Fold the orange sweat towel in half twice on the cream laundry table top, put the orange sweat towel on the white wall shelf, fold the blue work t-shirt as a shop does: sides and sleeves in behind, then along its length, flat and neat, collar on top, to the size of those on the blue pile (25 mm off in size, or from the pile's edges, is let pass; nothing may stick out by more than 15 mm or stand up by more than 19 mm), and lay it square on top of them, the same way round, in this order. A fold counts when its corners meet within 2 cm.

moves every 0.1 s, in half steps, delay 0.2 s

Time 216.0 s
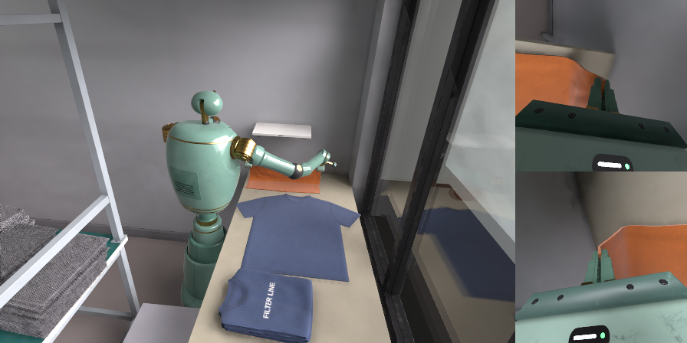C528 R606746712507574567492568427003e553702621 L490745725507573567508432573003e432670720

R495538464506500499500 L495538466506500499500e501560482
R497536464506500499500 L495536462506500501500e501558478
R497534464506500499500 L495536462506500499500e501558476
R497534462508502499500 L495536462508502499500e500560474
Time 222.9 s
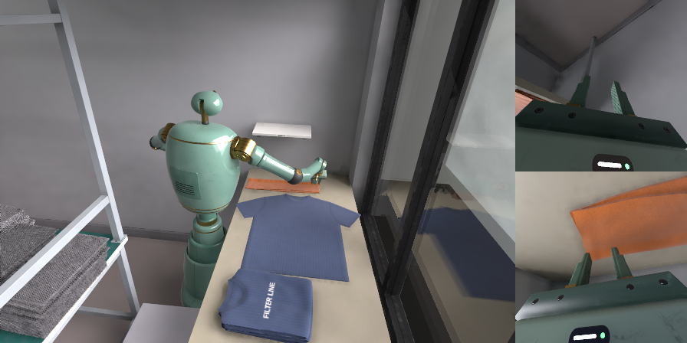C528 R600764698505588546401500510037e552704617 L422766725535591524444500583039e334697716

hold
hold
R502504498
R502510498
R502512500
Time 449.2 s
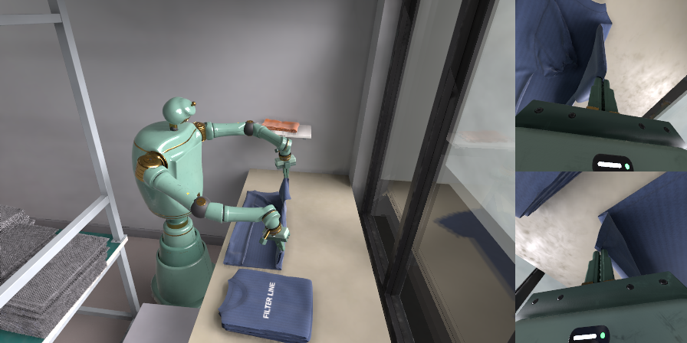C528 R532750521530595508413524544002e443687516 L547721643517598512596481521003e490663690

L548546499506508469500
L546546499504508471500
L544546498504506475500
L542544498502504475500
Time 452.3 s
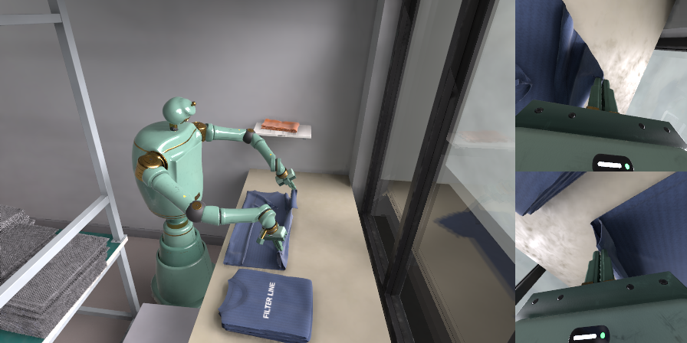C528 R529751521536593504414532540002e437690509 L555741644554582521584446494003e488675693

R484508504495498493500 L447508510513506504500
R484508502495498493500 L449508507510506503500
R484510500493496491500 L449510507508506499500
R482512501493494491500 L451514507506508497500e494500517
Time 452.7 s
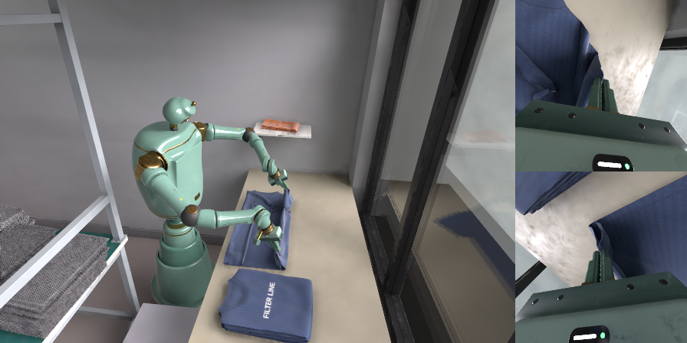C528 R526753522541591500415538536002e433692505 L544742646553581525585449487003e487675696

R482512503495496491500 L453516507503508495500
R484512502495496491500 L454518507503508495500
R484512502495496491500 L458520506504508497500
R486512502495496493500 L464518505503506495500
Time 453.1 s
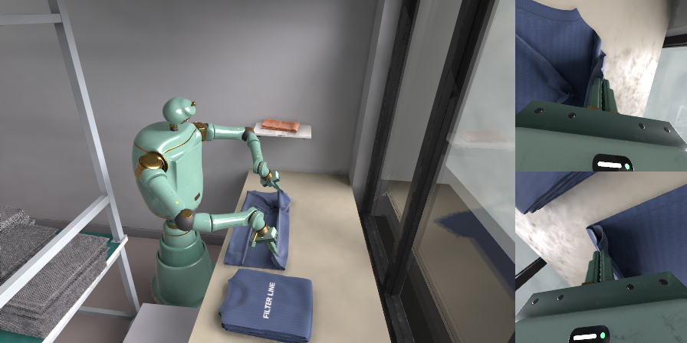C528 R523755522547588497417546532002e428695502 L533745647557579525582447480003e485676700

R488510502495498495500 L472516504503504495500
R492506503497498494500 L482512503
L492506501502502500500
hold
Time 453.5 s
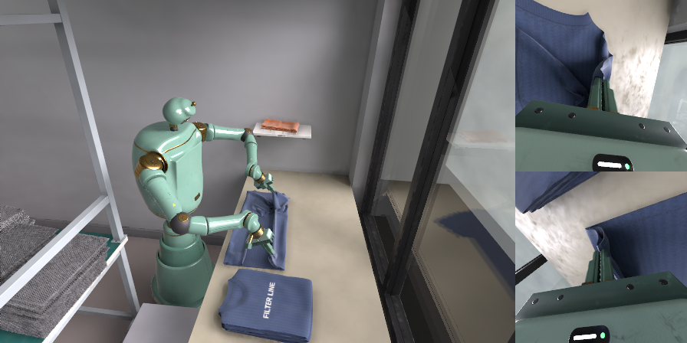C528 R520758523552585495419551528002e425697500 L526749648560576524580445475003e484678702

R498498498
L498498500
hold
hold
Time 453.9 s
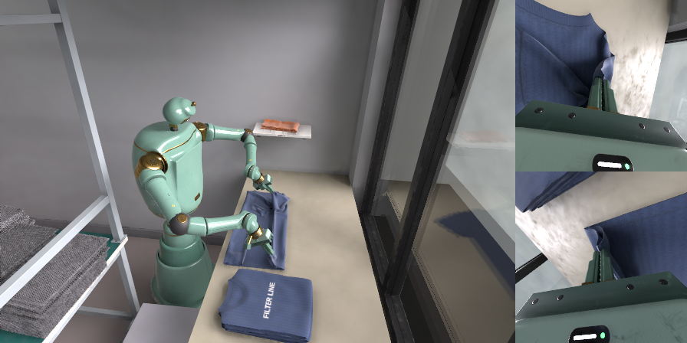C528 R520758522553585495419552527002e424697500 L526750648560576524580445474003e484679702

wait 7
R496502501 L494502501498502500500
R494504501498500498500 L490506501498504498500
R492506501497498494500 L484510502497506496500
R488508504497498492500 L478514503495508497500
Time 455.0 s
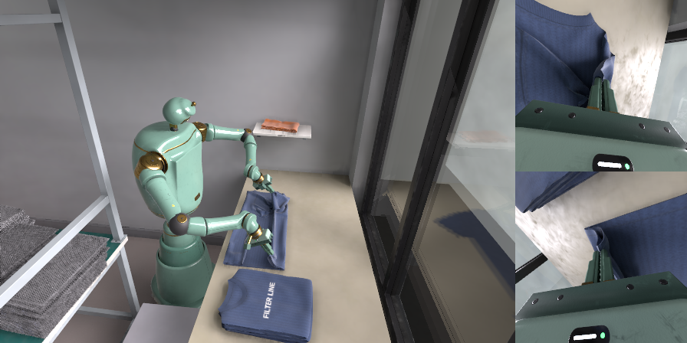C528 R519758522553585495419552527002e424697500 L525750649560577523580445474003e484679702

R486512504495498493500 L472516504493510497500
R484514502495498493500 L468518505493512495500
R484514502495498491500 L468520505493512495500
R484514502495498491500 L468520505493512495500
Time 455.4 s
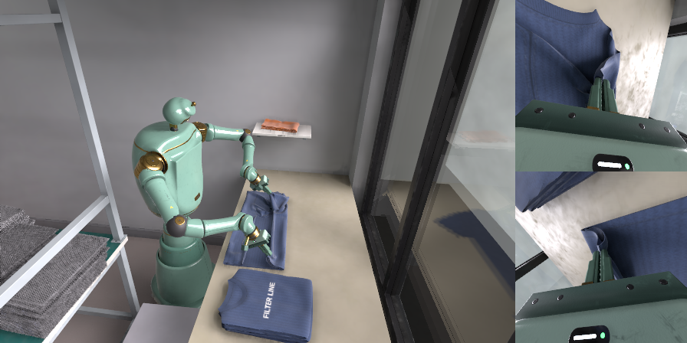C528 R516761523557582493422557524002e420699498 L519754649564575515576441471003e481681707

R484512502495496491500 L468520505493512495500
R484512502495496491500 L468520505493512495500
R484512500494498489500 L470520504493510495500
R484510502496498488500 L470522502493510495500e486508514
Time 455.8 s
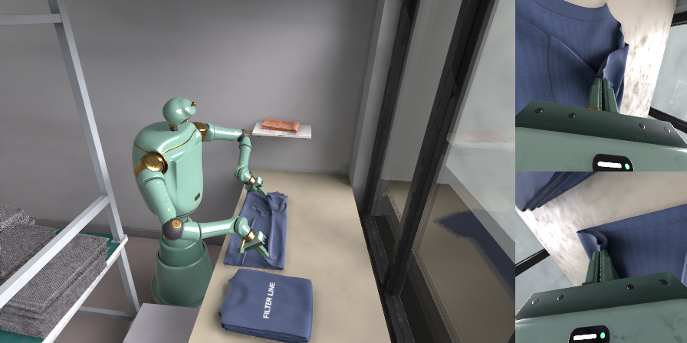C528 R513764524563577491425563520002e416702497 L512758650568573505571437468003e477684712

R486510502497498490500 L472520504493510495500e488506512
R488508502495498493500 L476516503493508495500
R490506501495498495500 L482512501493506497500
R492504501497498496500 L486508502498504498500
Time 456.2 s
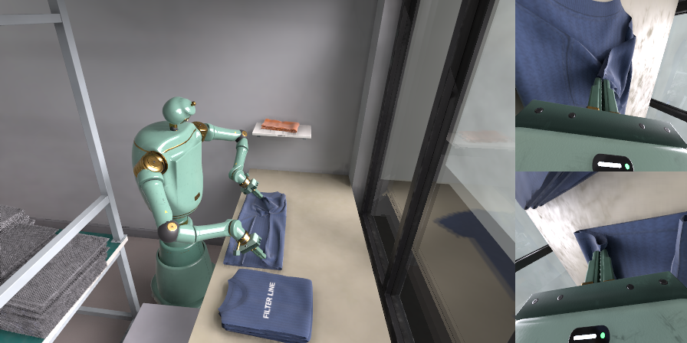C528 R510766524568573490429569517002e411705497 L507762651570571498567433466003e474686714

hold
R498500500500500498500 L498500500500502500500
R500498500 L500500500
hold
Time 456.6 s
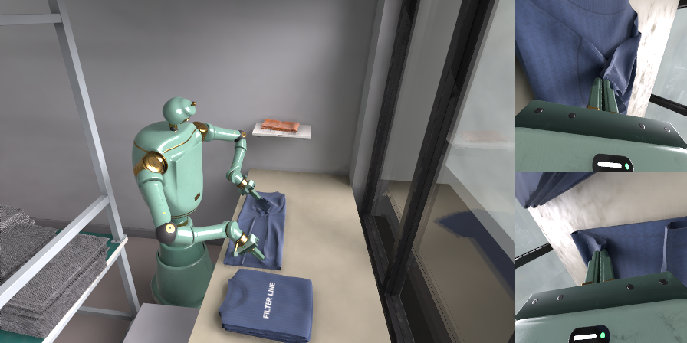C528 R509767524570571490431570515002e410706497 L505764651571570495565432466003e473686715

hold
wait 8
R498500500 L498500500
R496500501 L496502499498500498500
R494502501500500498500 L492504499498502498500
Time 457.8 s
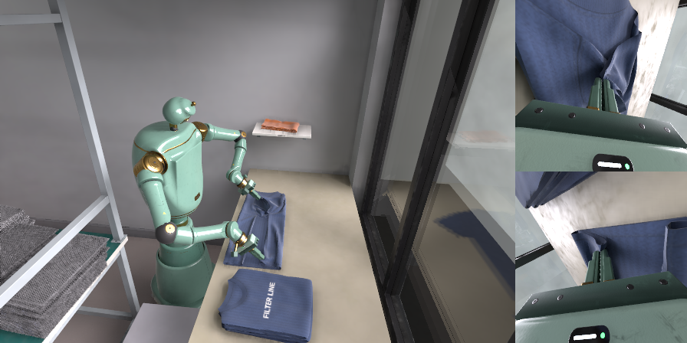C528 R509767524570571490431571515002e410706497 L505764651571571494565432466003e473686715

R490502501499500496500 L490504499498504498500
R488504502497500496500 L488506500498504498500
R488504500497500496500 L486506498498504498500
R490504499497500496500 L486506498498506498500
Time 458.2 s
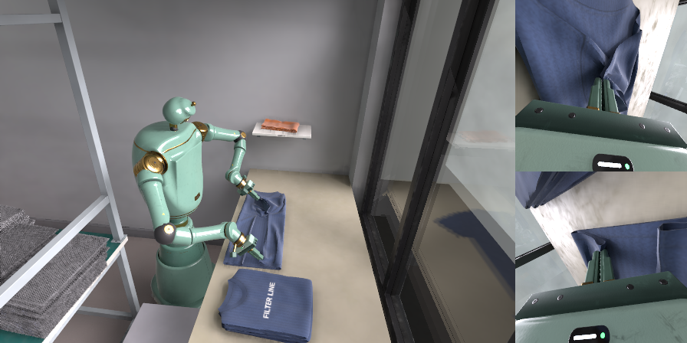C528 R507768525571569489432572515002e408707497 L503765651571570491563431466003e472687716

R490504501497500496500 L488506500498504498500
R492502501 L492504499498502498500
R494500501500500498500 L494502499498502500500
hold
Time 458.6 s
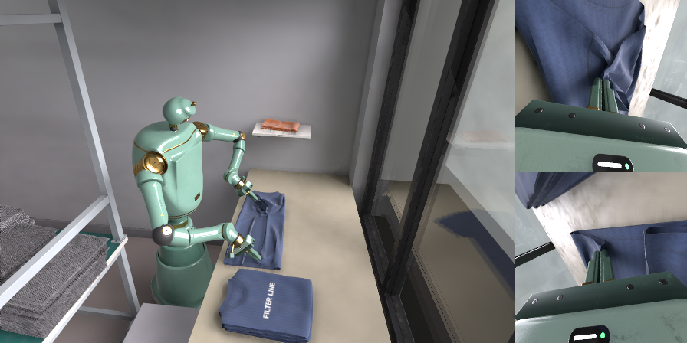C528 R505769525573567488434574514002e406708497 L501766650572568488562429465003e471688717

hold
hold
hold
hold
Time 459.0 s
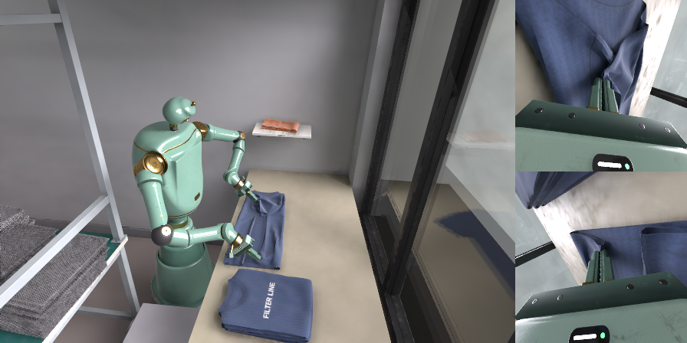C528 R505769525573567488434574514002e406708497 L500767650571569487562430465003e471688717

hold
hold
L500500500
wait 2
R498498500500500500505 L498498500500500500510
R498498500500500500507 L498496500500500500507
R500498498 L500496500
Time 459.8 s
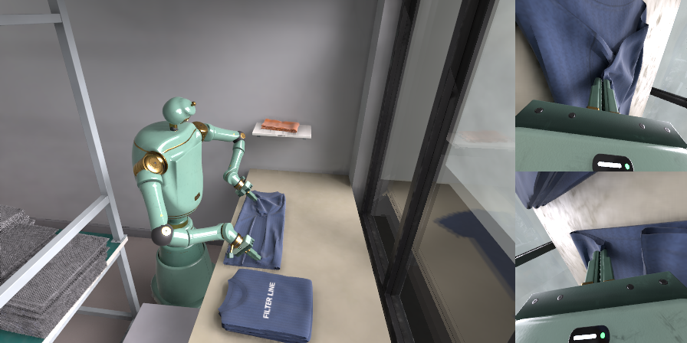C528 R505769525573567488434574514003e406708497 L500767650571569488562430465013e471688717

R500496500500500500504 L500498500500500498503
L500498500
R500496500500500500504 L500496500500500500506
hold
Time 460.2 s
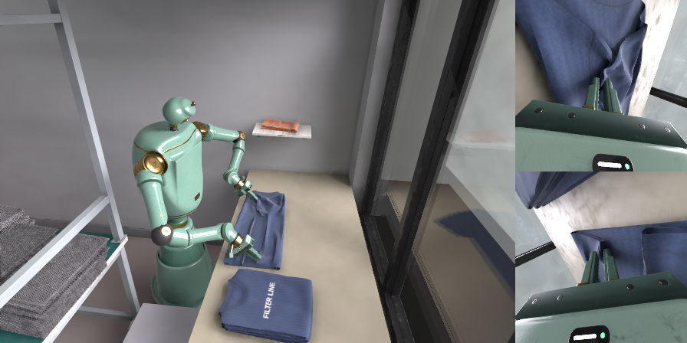C528 R505768525573567488434574514011e406708496 L500766650572568487561429465012e471688717

R498498500
R498498500
L498498500
hold
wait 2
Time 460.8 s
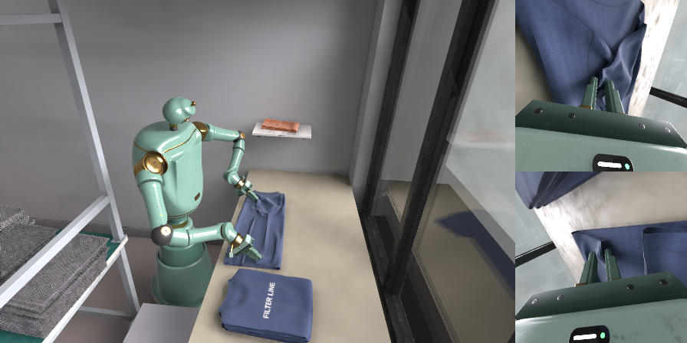C528 R505768525573567488434574514015e405708496 L500766650572569487561429465016e471688717

hold
hold
R498498502
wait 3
R490494501 L490492503
R482486503 L482484505
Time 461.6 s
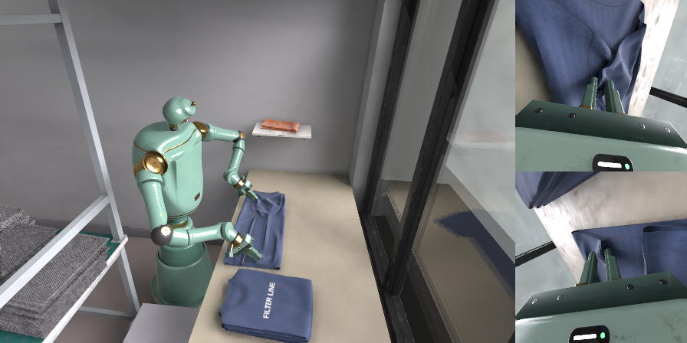C528 R505768525573567488434574514015e405708496 L500766650572569487562429465016e471688717

R476478503500500502500 L478476503
R474470504503500504500 L480472503502502502500
R477466507510502511500 L489470506507504505500e501476510
R479466509515506520500 L497470508509502509500
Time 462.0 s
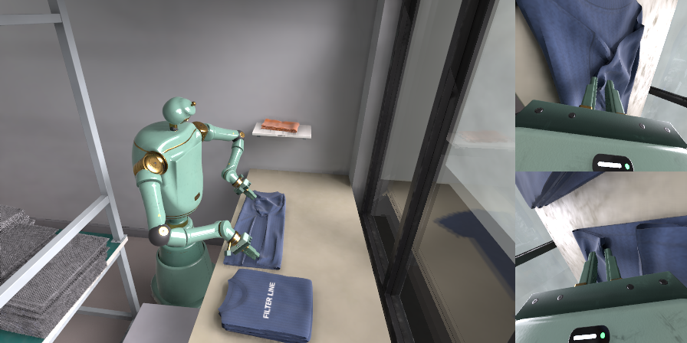C528 R500763526572568489433573514015e402706493 L496761651571569487562430464016e469687720

R482466515516506524500 L503470510510502511500
R483466519516504526497e522466487 L508470511510504511503
R485466522518504526500 L516472512510504511500
R489466524518504524500 L522476515509504509500
